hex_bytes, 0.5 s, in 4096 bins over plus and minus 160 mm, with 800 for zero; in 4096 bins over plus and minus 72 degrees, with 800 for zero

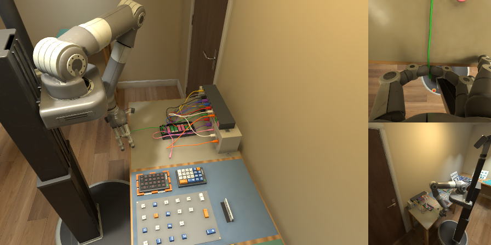R -265 914 873, 31 95 3, 19 -3 -98, 1, tips 0 -13 158, 30 116 164, 0 11 160, -30 111 168. Base. Camera 1716, 4 68 73, 100 -7 0

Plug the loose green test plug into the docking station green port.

8B480672A80675F7FCFFC80080F7F98007668638008008008007E281C800800800
